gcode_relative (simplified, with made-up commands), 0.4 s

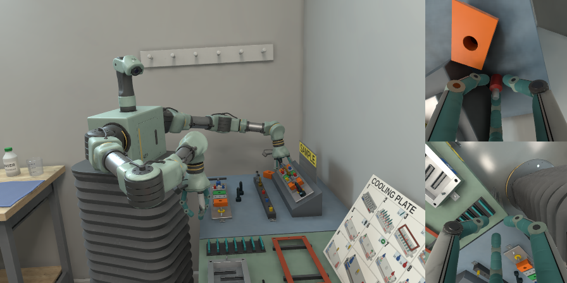R 357 -159 985, 0 0 -100, -65 76 0, 30, tips 0 -22 147, 20 12 147, -20 12 147. L 548 586 873, 21 -9 -97, -34 93 -16, 28, tips 0 22 147, 19 -11 147, -19 -11 146. Base. Camera 775 -1135 1502, -33 91 -25, 94 32 -6

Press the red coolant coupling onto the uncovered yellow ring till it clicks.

T1 G91 G1 X0.0 Y0.0 Z0.0 A0.0 B0.0 C0.0 S29.8
T2 G91 G1 X-1.0 Y1.1 Z3.7 A0.0 B0.0 C-0.5 S4.4
T2 M100 (thumb) 0.0 -4.4 0.0
T2 M100 (index) -2.9 1.5 0.2
T2 M100 (middle) 4.2 3.1 0.1
